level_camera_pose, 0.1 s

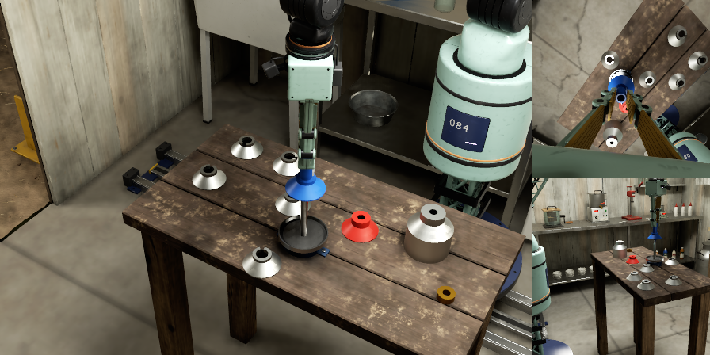R 78 866 1123, 0 100 0, 3 0 100, 25. Camera 1124, 0 64 77, 100 0 0
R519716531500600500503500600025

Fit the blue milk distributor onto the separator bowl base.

R520717531500600500503500600017
